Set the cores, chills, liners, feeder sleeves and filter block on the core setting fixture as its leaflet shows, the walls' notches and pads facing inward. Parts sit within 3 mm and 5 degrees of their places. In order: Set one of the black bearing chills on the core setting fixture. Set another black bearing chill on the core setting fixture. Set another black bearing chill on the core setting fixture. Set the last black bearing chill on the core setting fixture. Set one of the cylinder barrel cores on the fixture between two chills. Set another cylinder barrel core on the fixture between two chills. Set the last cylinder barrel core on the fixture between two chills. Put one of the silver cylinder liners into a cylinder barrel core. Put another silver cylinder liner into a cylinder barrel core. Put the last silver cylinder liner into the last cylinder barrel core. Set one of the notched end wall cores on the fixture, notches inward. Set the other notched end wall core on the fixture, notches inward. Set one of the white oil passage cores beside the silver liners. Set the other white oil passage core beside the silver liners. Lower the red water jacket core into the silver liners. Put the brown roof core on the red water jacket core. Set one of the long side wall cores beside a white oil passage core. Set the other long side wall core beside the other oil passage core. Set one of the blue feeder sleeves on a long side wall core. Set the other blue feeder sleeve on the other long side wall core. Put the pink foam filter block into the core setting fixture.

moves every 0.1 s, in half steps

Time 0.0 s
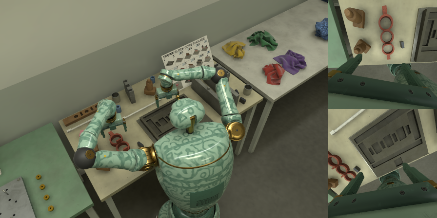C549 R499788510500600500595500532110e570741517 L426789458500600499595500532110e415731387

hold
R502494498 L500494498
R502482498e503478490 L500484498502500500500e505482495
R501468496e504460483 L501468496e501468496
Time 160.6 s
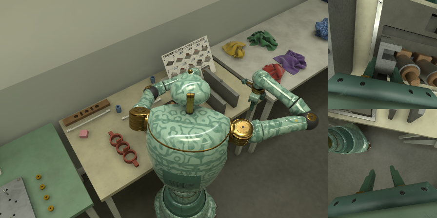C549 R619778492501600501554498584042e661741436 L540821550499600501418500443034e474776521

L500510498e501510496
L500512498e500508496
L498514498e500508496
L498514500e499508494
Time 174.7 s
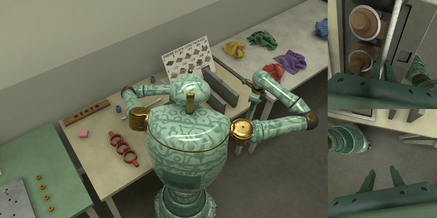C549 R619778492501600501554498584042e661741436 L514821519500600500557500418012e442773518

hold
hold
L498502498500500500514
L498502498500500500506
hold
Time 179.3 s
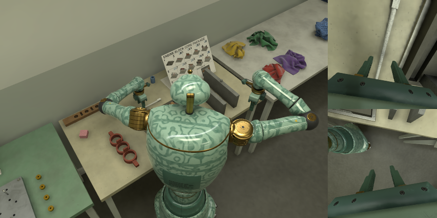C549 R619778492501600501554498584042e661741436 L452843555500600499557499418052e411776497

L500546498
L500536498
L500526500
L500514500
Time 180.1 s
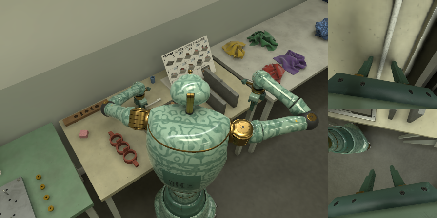C549 R619778492501600501554498584042e661741436 L452852555500600499557499418037e413780496

L500498500500500500460
L500498500500500500478
hold
hold
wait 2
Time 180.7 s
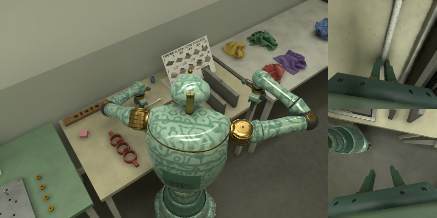C549 R619778492501600501554498584042e661741436 L452852555500600499557499418012e413780496

L500480498
L504458498
L514440496
L527428491
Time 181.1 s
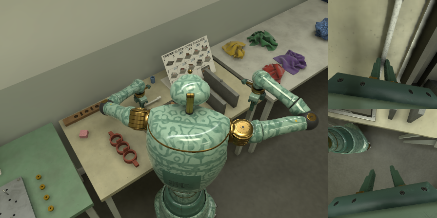C549 R619778492501600501554498584042e661741436 L453845555500600499557499418012e412777497

L544420484
L560416480
L570420479
L574424477
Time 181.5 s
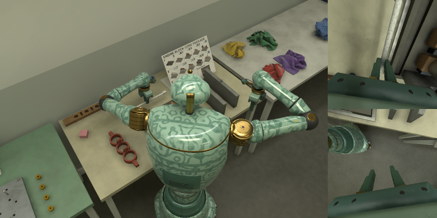C549 R619778492501600501554498584042e661741436 L463829552500600500557500418012e413771501

L579428474
L583430474
L587436473
L589444473
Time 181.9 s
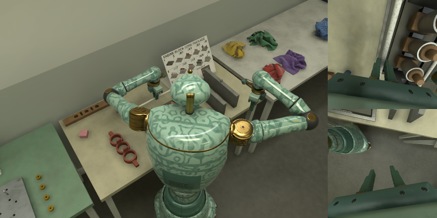C549 R619778492501600501554498584042e661741436 L482813546500600499557500418012e420766509

L585458473e556484541
L575476475
L552500481
L531516490
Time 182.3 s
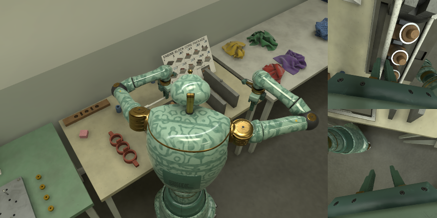C549 R619778492501600501554498584042e661741436 L497808541499600499557500418012e430764516

L513518494
L506508497
L502502500
hold
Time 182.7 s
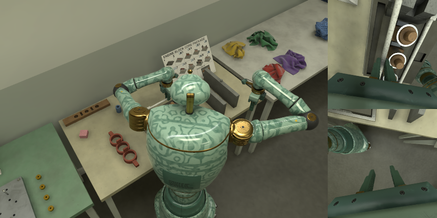C549 R619778492501600501554498584042e661741436 L499810540500600499557499418012e432766517

hold
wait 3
L498498498
hold
hold
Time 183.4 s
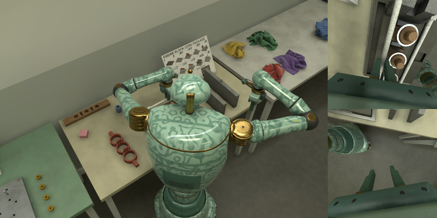C549 R619778492501600501554498584042e661741436 L499810540500600499557499418012e431766516

hold
L500500498
L500504498
L500508500
L500512500
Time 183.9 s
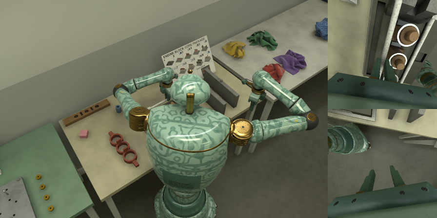C549 R619778492501600501554498584042e661741436 L499812540500600499557499418012e431766516

L500518500
L498520498
L498512498
hold
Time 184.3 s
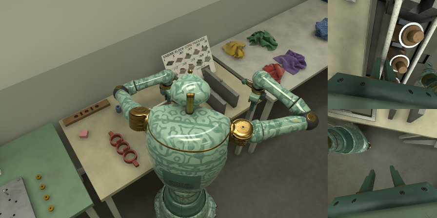C549 R619778492501600501554498584042e661741436 L499815540500600499557499418012e431769515

hold
L500512498
L500526500
L500528500
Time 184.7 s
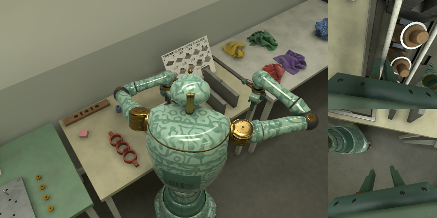C549 R619778492501600501554498584042e661741436 L499818540500600499556499417012e431770515

L500522498
L500512498
hold
hold
L498500498500500500515
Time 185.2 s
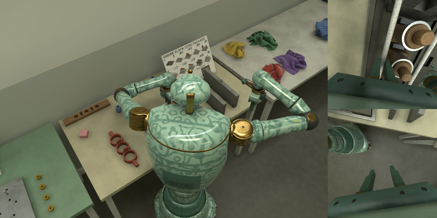C549 R619778492501600501554498584042e661741436 L499821540500600499557499418012e432772514

L498500498500500500506
hold
hold
L500496500
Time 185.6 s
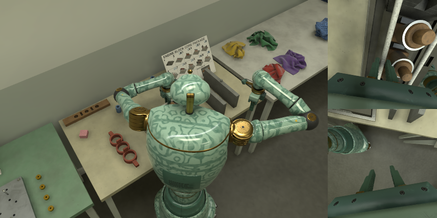C549 R619778492501600501554498584042e661741436 L499821540500600499557499418018e431772514

L500482500
L500464500e501484506
L500444498
L498434496500504500540
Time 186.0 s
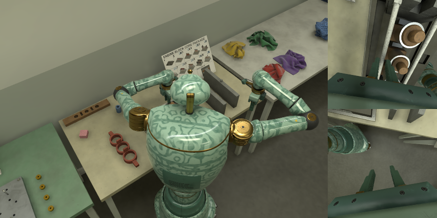C549 R619778492501600501554498584042e661741436 L499814540500600499556499417018e431768515

L487446492500514500540
L474464487500524500540
L468478486500530502540
L470484486500528502537
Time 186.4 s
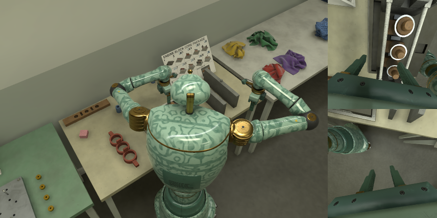C549 R619778492501600501554498584042e661741436 L495806538500600500546500411087e427763515

L483492490500518500500
hold
L498500498
hold
